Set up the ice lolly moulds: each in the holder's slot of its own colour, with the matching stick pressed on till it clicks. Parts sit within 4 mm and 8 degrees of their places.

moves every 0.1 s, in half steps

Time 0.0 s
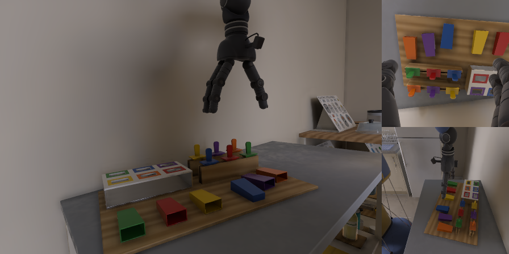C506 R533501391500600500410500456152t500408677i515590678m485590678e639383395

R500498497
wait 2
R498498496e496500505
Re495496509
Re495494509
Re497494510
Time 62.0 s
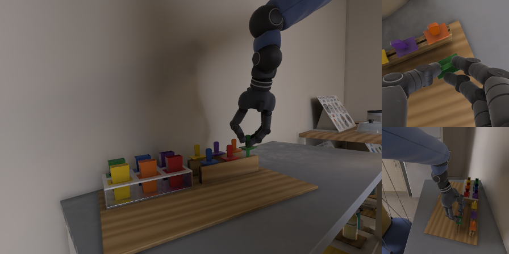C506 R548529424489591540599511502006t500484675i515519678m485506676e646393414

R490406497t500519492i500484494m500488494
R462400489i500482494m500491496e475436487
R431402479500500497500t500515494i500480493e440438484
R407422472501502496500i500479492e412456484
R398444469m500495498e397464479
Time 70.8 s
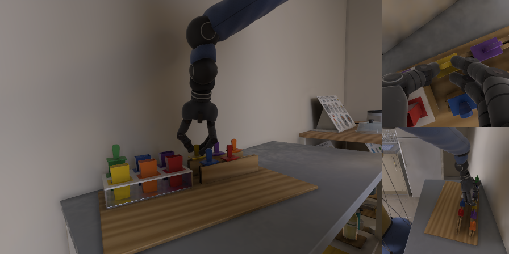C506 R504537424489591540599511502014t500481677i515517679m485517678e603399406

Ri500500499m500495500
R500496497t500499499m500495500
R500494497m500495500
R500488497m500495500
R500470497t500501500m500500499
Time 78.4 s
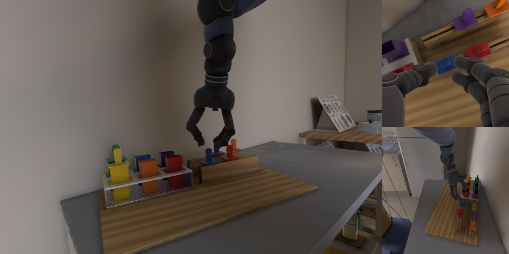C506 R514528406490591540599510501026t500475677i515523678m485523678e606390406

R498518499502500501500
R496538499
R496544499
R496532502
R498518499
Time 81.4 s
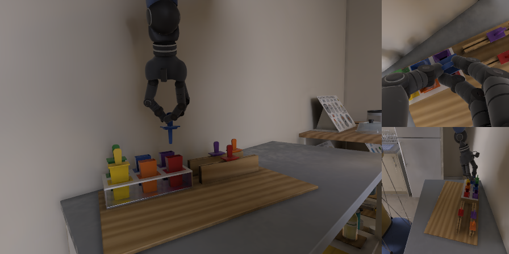C506 R480507405494590542600507497000t500486675i515519679m485498673e579381392

R383512491504504498500e389540433
R413524492e417544449
R445528494
R477520499
hold
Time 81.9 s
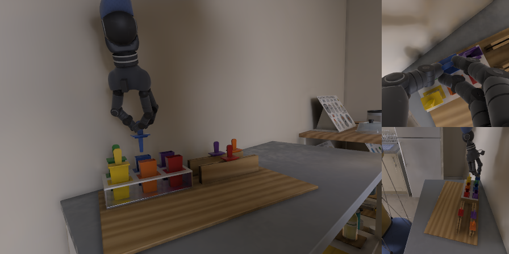C506 R460513403497590543600506495000t500486675i515519679m485498673e560389381

R503498500
hold
Rt500515494i500476490
hold
hold
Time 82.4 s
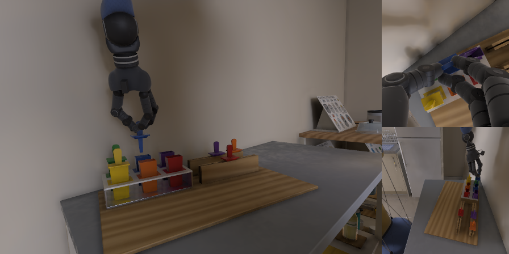C506 R460513404496590544600507496000t500485675i515518679m485498673e561389381

R503498500
hold
R501496498
hold
hold
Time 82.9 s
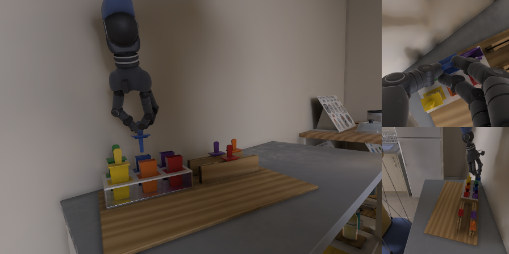C506 R460513404496590544600507496000t500485675i515518679m485498673e561389381

R501516498
R501536498501502498500
R501552498
R500554497
R500546497
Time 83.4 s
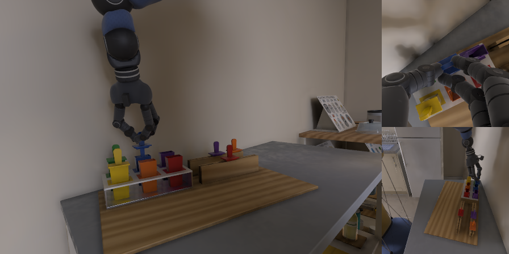C506 R461523404497590544600506495000t500485675i515518679m485498673e559396380

R501536496
R501526496
R501528496
R500520497
hold
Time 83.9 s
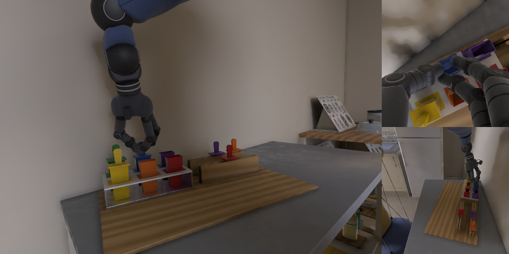C506 R460529404497589545600506495000t500486675i515518679m485498673e558401380

Ri500475489
hold
Rt500511496i500481493m500497499
R501504498t500504499i500493498m500499500
R504502498t500499500i500501500m500501500
R506498499t500498500i500502500m500502500
R506494499t500497500i500503500m500504500
R505476494t500496500i500504500m500505500
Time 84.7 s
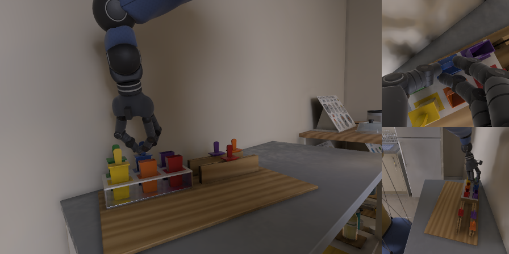C506 R461529404497590544600506495005t500483676i515521679m485500673e558400381

R510456488t500491500i500507499m500518503
R525438489t500492501i500504499m500519504
R544432497t500496501i500500499m500517504
R574438520499500502500i500498500m500510503e572446545
R600454539496498502500e596454559
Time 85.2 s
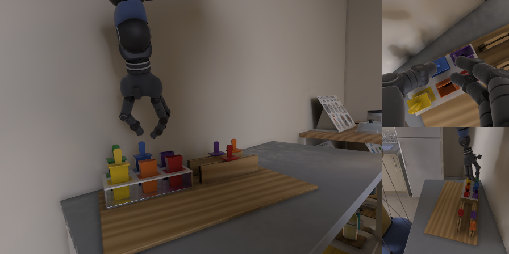C506 R470516404496589545600507495025t500475677i515525678m485520677e568389386

R620468553m500503501e617460566
R622482557497498500500
R620490559497496500500
R617498559497496500500
R617506559497498500500
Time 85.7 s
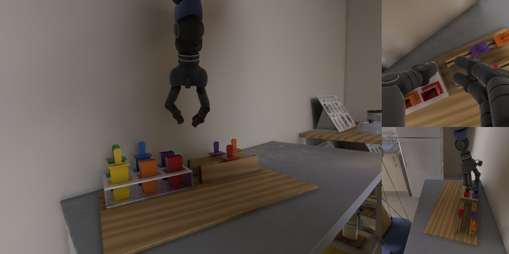C506 R501511419493590542600509499025t500475677i515524678m485523678e600381402

R618512562497498500500e624502541
R613518561497498503500e624506536
R612526559499498502500e621514530
R606538554499496502500e609528526
R594550550e597536521
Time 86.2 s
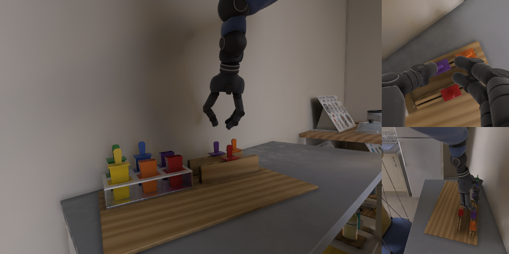C506 R531518436490591541599510501025t500475677i515524678m485523678e631383411

R569554536499498502500e570542516
R539550519e534536510
R513526506e509524505
R501508498
hold
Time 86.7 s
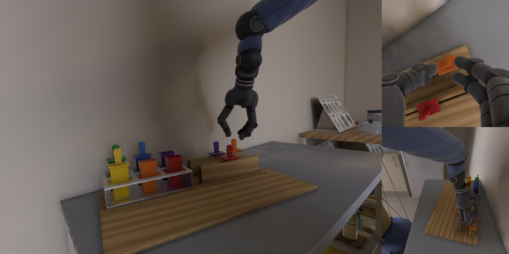C506 R541528441490591540599511502025t500475677i515524678m485523678e641389413

hold
hold
hold
hold
R498496496
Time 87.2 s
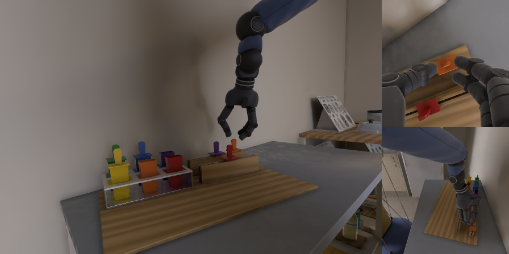C506 R541528441489591540599511502025t500475677i515524678m485523678e641389413

hold
R498496496
hold
hold
R497518500
R494536501
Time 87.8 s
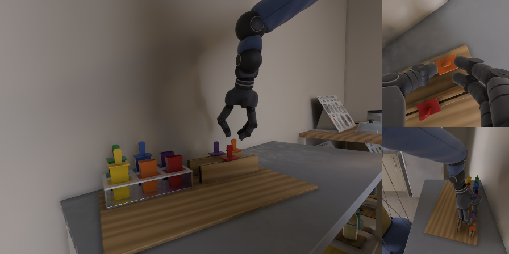C506 R541529441489591540599511502025t500475677i515524678m485523678e640390413

R494542501
R496532502e501542506
R500518500500502500500e509536505
hold
hold
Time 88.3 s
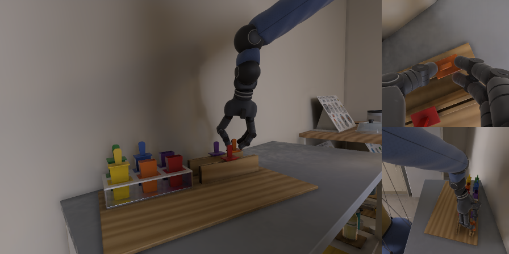C506 R540537442490591540599511501025t500475677i515524678m485523678e640397414

hold
hold
hold
R498498496t500505500i500495500m500494500
hold
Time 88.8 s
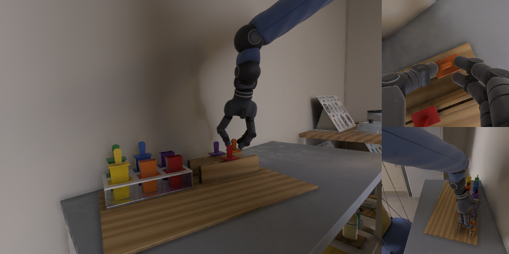C506 R540537442490591540599511501021t500478677i515522678m485521678e639397414

R497496495t500505500i500495500
R495496496t500505500i500495500m500494500
Rt500505500i500495500m500494500
R497498497t500500499i500499500m500494500
R498496496t500499499m500494499
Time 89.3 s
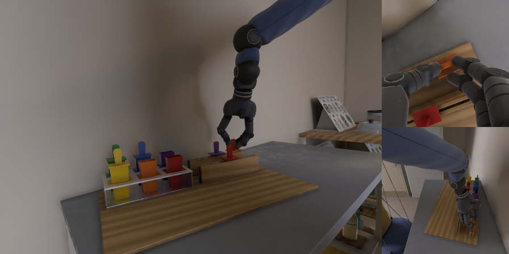C506 R539537442490591540599511501012t500481677i515519679m485512678e639397414

Ri500500499m500494500
R500494497t500504499i500495499m500498499
R500488497t500513496i500489497m500493497
R500470497t500520492i500484494m500489494
R498448496t500520491i500482493m500488494
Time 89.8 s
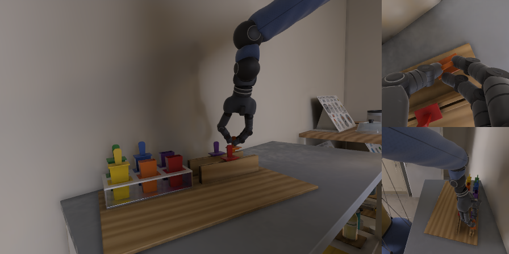C506 R540533442490591540599511501002t500486675i515519679m485502674e639396414

R498424496i500479492m500491496
R492408494t500516493i500477491
R474400481e489440488
R451398465
R426410446501502496500
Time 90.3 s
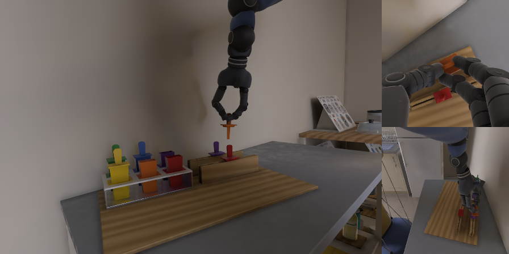C506 R533509437489591540599511501000t500486675i515520679m485499673e639381411

R407430433501504496500
R398454425501504496500e388476475
R395464423e382482469
R397476424503502497500
R395482420503502497500
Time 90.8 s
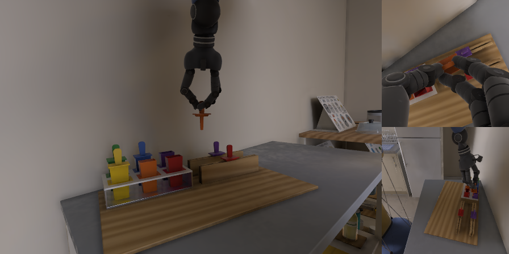C506 R507499418493591541600508498000t500486675i515520679m485499673e611374404

R395492420503504497500
R390500419
R394510422501502498500e379520446
R396518421503502497500
R398532423i500476490m500496498
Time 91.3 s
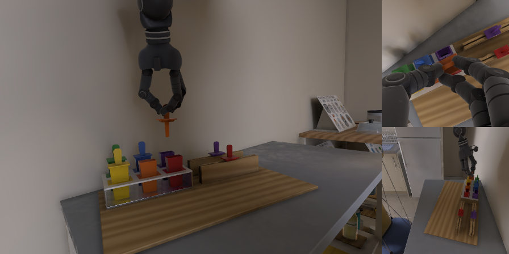C506 R479502398497590543600506496000t500486675i515520679m485499673e579377390

R410544430501502498500
R437548450
R465546471
R488528490
hold
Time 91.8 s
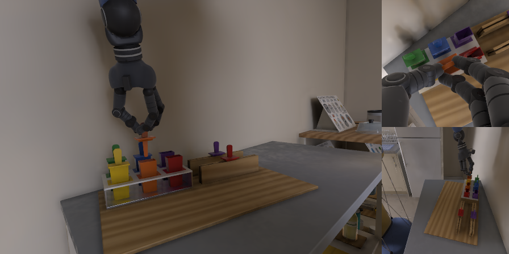C506 R467513389498590543600505495000t500486675i515520679m485499673e562388381

hold
hold
hold
hold
R500516500502502501500
R502536501
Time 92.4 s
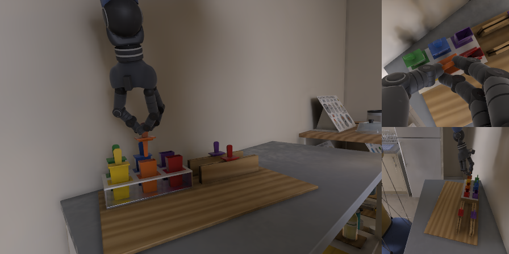C506 R467514390497590543600506495000t500486675i515520679m485499673e562388381

R501552498503502500500
R500554497t500515494
R501546496502500501500
R501536498
R503534497
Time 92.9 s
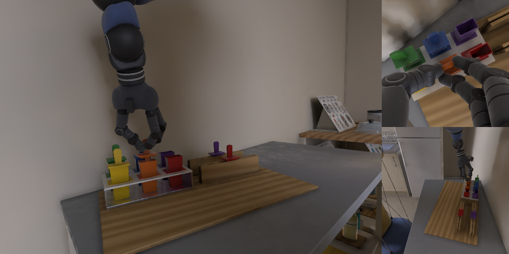C506 R467526390497590544600506494000t500486675i515519679m485499673e559396381

R500530497
R500520497
hold
hold
hold
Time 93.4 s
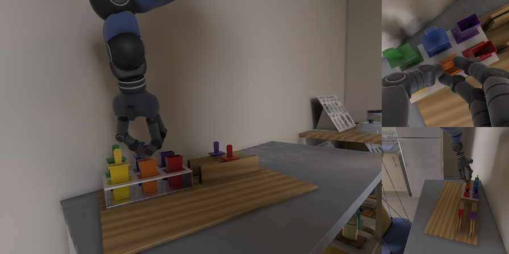C506 R467529390497589545600506494000t500486675i515519679m485499673e559399381

R501504498t500508497i500487496m500498499
R504500498t500501500i500499500m500499500
R506498499t500499500i500501500m500502500e502496501
R506494499t500497500i500503500m500503500
R505480494t500496500i500503500m500504500
R509462489t500491500i500507499m500515502
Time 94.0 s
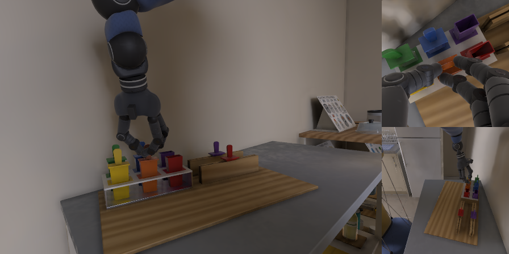C506 R468528390497590544600506494006t500483676i515522679m485501673e560397381

R521448497t500491500i500505499m500518503
R539444512t500495501i500502499m500517504
R565452538499498502500i500498500m500511503
R585464560496496502500i500497500m500507502
R598478576496496502500
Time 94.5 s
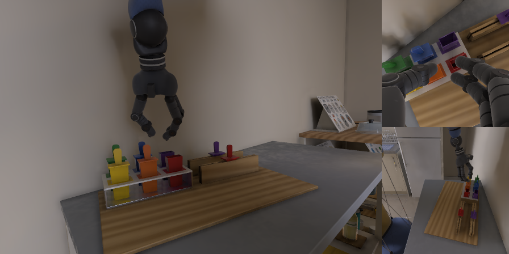C506 R481516396495590544600507496025t500475677i515525678m485521678e574387390

R600484580
R596496578499496502500e611486554
R593500575497496503500t500499500e612492550
R592508574497496503500e615502546
R592516577497496503500e613512542
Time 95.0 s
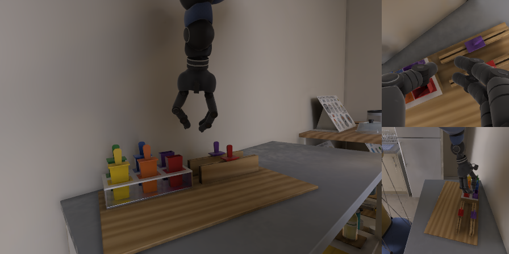C506 R506515418492590542600510499026t500475677i515524678m485523678e604383404

R586532575
R577544567499496502500
R552550544
R527544520
R509528505500500500500
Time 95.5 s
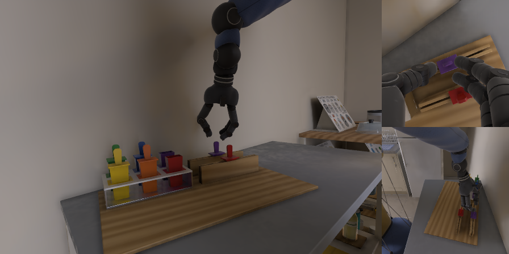C506 R523527432489591540599511501026t500475677i515524678m485523678e622390411

hold
hold
R501496496
hold
hold
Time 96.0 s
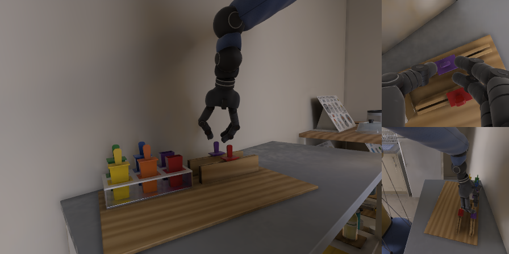C506 R523528433489591540599511501026t500475677i515524678m485523678e623391411

R496518499
R494538501
R494544501
R496532502e489526501
R498518499e494516501
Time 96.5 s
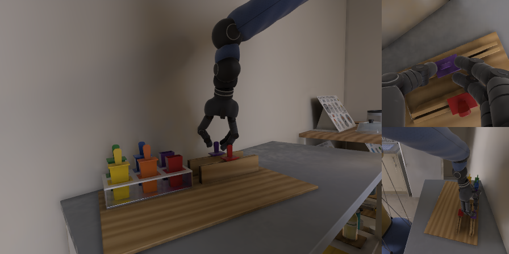C506 R522536433490591540599511501026t500475677i515524678m485523678e621396411

Re497508500
hold
hold
Rt500505500i500495500m500496500
R497498497m500495500
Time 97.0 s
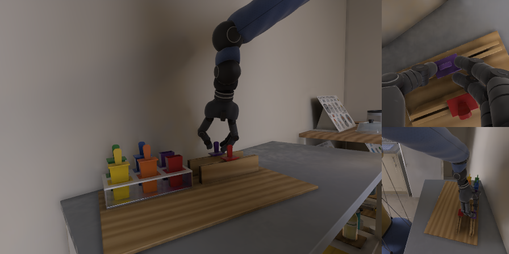C506 R522537433489591540599511501025t500475677i515523678m485523678e621396411

Rt500505500i500495500
R497496495t500505500i500494500m500495500
Rt500505500i500495500m500495500
R498496496t500502500i500498500m500495500
Rt500500499i500500499m500495500
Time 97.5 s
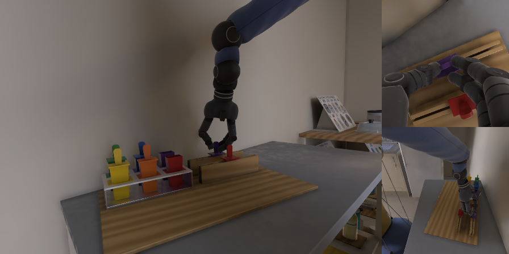C506 R522537433489591540599511501013t500481677i515518679m485515678e620396411

R497496497m500495500
R498494496i500499499m500495500
R500488497m500495500
R500468497t500503499i500497499m500498499
R497444497t500511496i500491497m500493497
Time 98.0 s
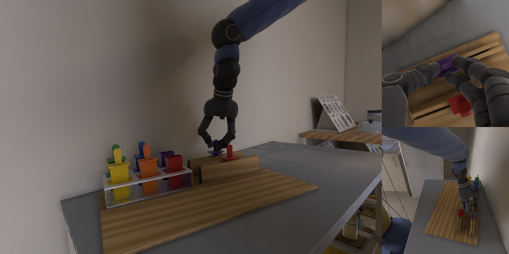C506 R522534433489591540599511501010t500481676i515519678m485509678e621395411

R492420494t500519492i500485494m500489494
R481408489t500519491i500483493m500488493
R443414471500502497500i500481493m500491496e451454480
R407432456502504494500t500515494i500479492e402466468
R380450444505506494500e370482456
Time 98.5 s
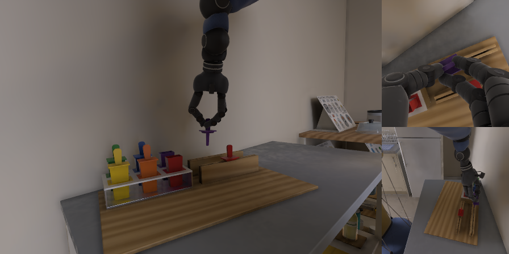C506 R511514428490591541599510500000t500486674i515520678m485499673e612383407

R375466440504506495500t500514494e366496451
R377478439504506495500
R386490444504504495500
R408508452503502497500
R440520468503502500500
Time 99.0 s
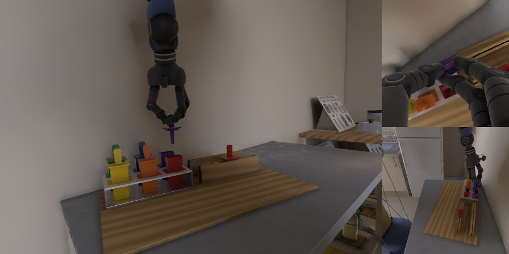C506 R481510414496590543600506496000t500486675i515519678m485499673e580384393

R473516485
R491506495
Rt500515493i500478491m500496498
hold
hold
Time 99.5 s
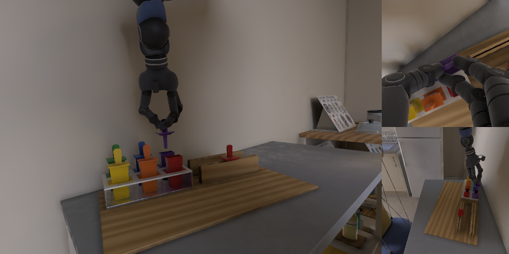C506 R478513413496590544600507496000t500486675i515519678m485499673e576387392

hold
R498516496
R500536497
R500552497
R500552497
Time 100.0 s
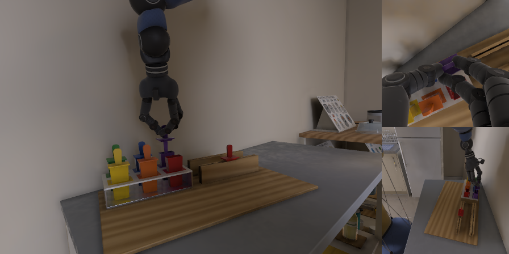C506 R477520413496590544600507496000t500486675i515519678m485499673e575391392

R501546496
R500536497
R500534497
R500530497e488520495
R500518497e488514495
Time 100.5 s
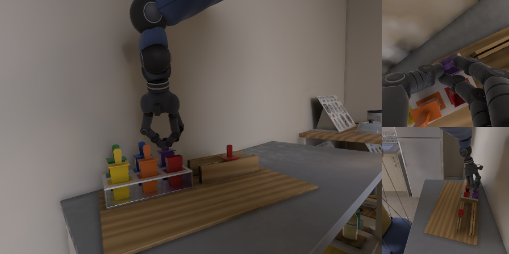C506 R478529413496590544600507496000t500486675i515519678m485499673e573397391

hold
Rt500514494i500477491
hold
Rt500511496i500483494m500497499
Rt500504499i500494499m500499500
R503502497t500499500i500501500m500501500
R504500498t500498500i500502500m500502500
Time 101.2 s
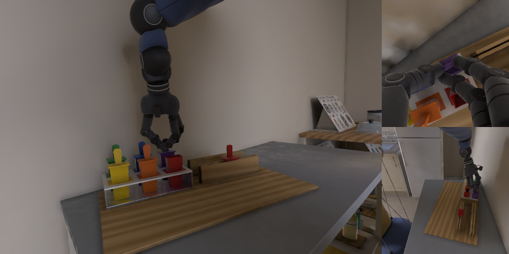C506 R478529413496590544600507496002t500485675i515520679m485499674e573397391

R506494499t500497500i500503500m500504500
R505476494t500496500i500504500m500505500
R510456488t500491501i500507500m500518503
R531446484i500504500m500519504
R558448486t500495501i500500499m500516504
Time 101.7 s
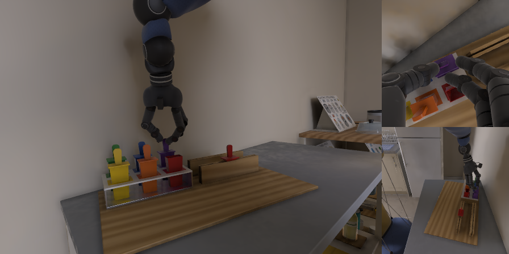C506 R481523412496590544600507496021t500477676i515527679m485513676e577392393

R590462495497498500500i500497500m500509502
R621482502496496502500m500505501
R634500508495496503500i500498500e627482554
R637512510495496503500
R630522510496496502500
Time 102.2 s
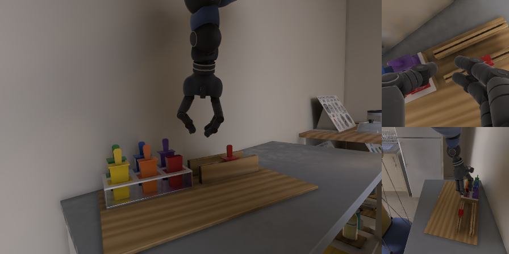C506 R511519412492590542600510499026t500475676i515524678m485523678e605384405

R621530508496496502500
R590536505497496500500
R556536502
R525524498
R507508498
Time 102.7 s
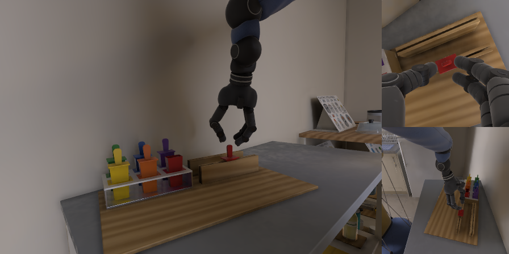C506 R532528414490591540599511502025t500475676i515524678m485523678e625389411

hold
hold
R497516500e500516503
R496538505500500503500e495528503
R496544505e496536505
